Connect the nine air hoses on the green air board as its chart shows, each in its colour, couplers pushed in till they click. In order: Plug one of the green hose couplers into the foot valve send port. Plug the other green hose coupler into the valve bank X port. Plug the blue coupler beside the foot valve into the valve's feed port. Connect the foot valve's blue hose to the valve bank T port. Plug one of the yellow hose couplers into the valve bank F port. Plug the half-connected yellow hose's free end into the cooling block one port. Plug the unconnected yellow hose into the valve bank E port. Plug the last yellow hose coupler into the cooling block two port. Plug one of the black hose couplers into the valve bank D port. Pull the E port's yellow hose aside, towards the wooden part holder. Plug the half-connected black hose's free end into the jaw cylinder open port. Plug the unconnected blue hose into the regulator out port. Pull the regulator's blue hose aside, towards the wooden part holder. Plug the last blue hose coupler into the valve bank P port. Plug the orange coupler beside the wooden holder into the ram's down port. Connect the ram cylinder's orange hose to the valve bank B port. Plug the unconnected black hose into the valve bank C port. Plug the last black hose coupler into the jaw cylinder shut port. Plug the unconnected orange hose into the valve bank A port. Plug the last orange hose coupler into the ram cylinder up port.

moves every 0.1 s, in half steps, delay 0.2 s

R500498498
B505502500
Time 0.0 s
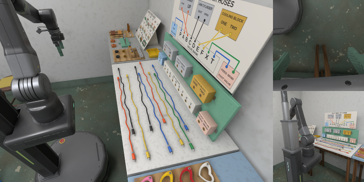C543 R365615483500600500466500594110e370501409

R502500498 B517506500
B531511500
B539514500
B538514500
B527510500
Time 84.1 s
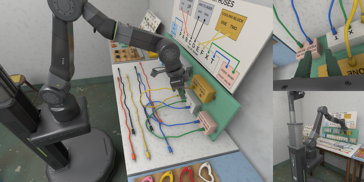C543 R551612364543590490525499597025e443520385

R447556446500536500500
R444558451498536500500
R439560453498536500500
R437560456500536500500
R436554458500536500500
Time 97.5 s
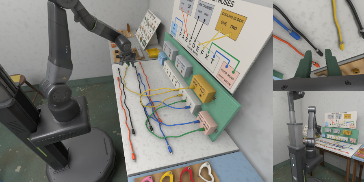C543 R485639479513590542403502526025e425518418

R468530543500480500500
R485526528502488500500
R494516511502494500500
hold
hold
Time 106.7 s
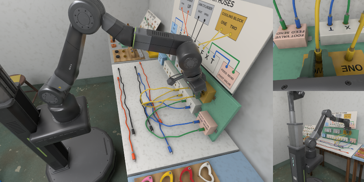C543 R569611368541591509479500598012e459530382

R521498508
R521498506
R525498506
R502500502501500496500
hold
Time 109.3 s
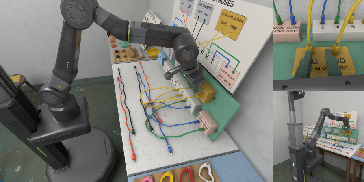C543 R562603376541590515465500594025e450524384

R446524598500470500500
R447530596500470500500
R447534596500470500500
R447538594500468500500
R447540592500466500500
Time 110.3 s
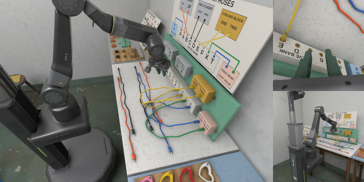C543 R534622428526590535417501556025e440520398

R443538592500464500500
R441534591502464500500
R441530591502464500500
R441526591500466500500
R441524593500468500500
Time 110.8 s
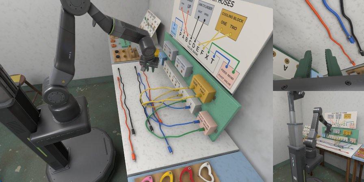C543 R519632453513590542403502526025e441522408

R441522593500468500500
R441520593502468500500
R444522590502468500500
R449524582500470500500
R457524570500476500500
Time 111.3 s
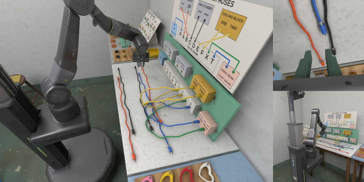C543 R503639478500590543400502496025e440525420

R471526550502482500500
R485524530502486500500
R494512511
R498502502
hold
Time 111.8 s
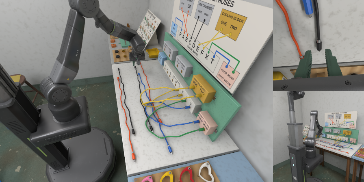C543 R497645491493590543402501480025e442530428

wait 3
R501498496
R501498494
hold
hold
R500500500
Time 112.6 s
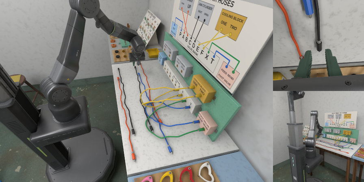C543 R497645490493590543402502480025e442530428

R497512508
R493526515500498502500
R493530515
R496528513
R494520509
R497516508
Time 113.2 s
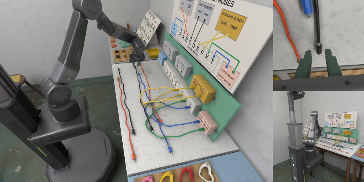C543 R496651493491590543402500479025e444533432

R497512504
R497510504
R498506502
R500504502
R500502500
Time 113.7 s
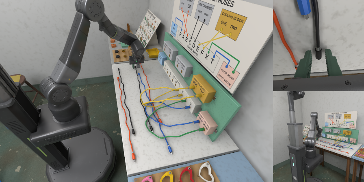C543 R496655495491590543402501479025e445535434

hold
R498498498500500500475
hold
hold
hold
hold
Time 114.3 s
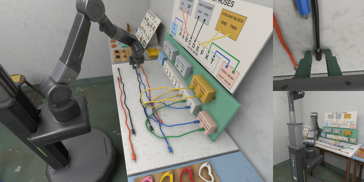C543 R496656496491590542402500479024e446536435

hold
hold
hold
R507478495498504500500
R519460493496512499500
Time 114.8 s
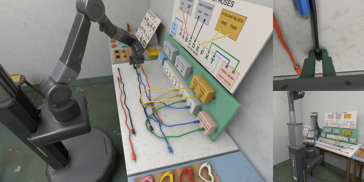C543 R496656496491590542402500479012e446536435

R537450488494520499500
R552450483492528499500
R563452475492532499500
R568456471494534499500
R571458464498536500500
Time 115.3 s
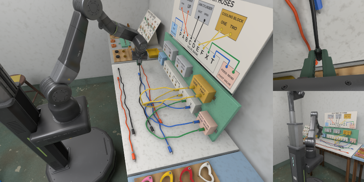C543 R507644492500593538400500499012e444532431

R570458458502536500500
R571456452504536499500
R570456447507536497500
R567452443509534495500
R562448438509534495500
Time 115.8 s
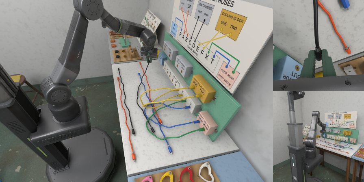C543 R527633481513592538406500533012e447530423

R555444432507536497500
R549444427505536497500
R542444422503534496500
R533450418500534498500
R521462414498536502500
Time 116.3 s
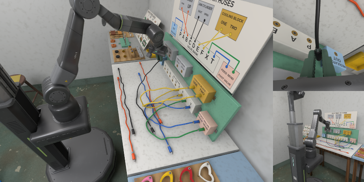C543 R541618462528589536421500561012e445526413

R513478415497536504500
R504500418495536505500
R498520420495536505500
R495542424495534505500
R495558426497534506500
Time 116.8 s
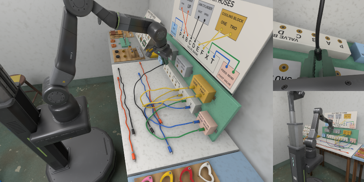C543 R545615440535591523446500584012e443522406

R497574435498534502500
R500582443500532498500
R511580461501526494500
R525570474501520494500
R532548489501512496500
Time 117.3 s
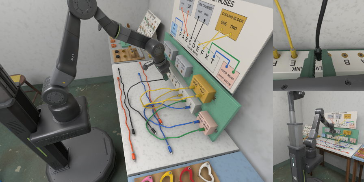C543 R546635424540591511473500596012e449526405

R533526500501506496500
R518510501
R506502501
hold
hold
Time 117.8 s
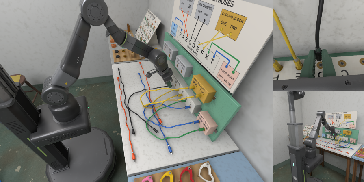C543 R552642423542590509479500598012e456531407

hold
hold
hold
R498498502
hold
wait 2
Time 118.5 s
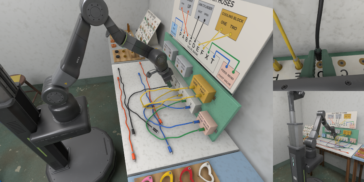C543 R552642423542590509479500598012e456531408

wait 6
R500498500
R504498501
R508498501
R510498502
R510498502
R510498502
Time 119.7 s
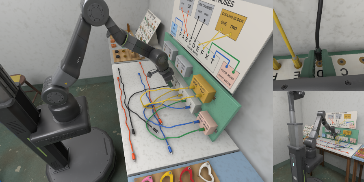C543 R554642423542590509479500598012e457532408

R510498502
R510498502
R510498502
R510498502
R514498502
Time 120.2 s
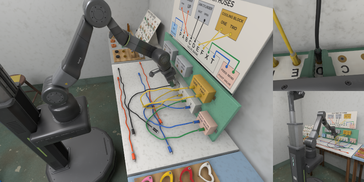C543 R556642424542590509479500598012e459533408

R516498503
R518498503
R522498504
R524498504
R522496504
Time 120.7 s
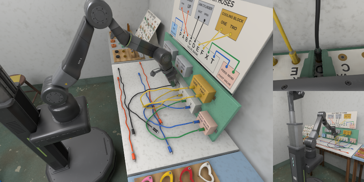C543 R558642424541591509479500598012e461534409

R526496505
R500500500500500498500
R498498500501500496500
R498498500501500496500
hold
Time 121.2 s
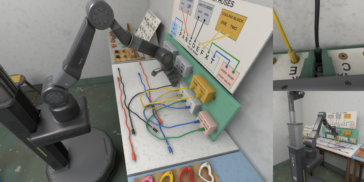C543 R559643425540591509479500598012e461535409

hold
hold
R500496500501500496513
hold
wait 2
R496494499
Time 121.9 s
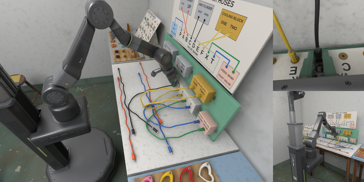C543 R559642425542590509479500598025e461534409

R487478496500502500500
R473462491500506500500
R447462478500512502500
R423472466499518504500
R410492458501522504500
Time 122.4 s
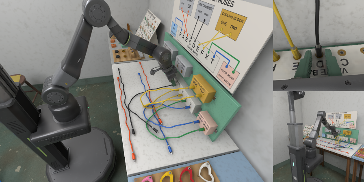C543 R555637423542590508482500598025e454529407

R406510455501522504500
R404520455499522506500
R404524455499522506500
R406524455501524504500
R406524455501524504500
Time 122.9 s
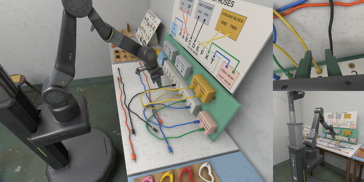C543 R531638412539592500502499600025e440520402

R404522457501526504500
R404520457501528506500
R404516457501530506500
R406512455503532507500
R417506453503534507500
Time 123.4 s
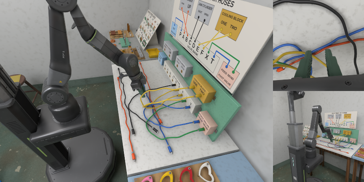C543 R505644400534594492526499596025e430515398

R436500450503536507500
R463492445503536507500
R494488440503534507500
R526492442503530507500
R546502449503524505500
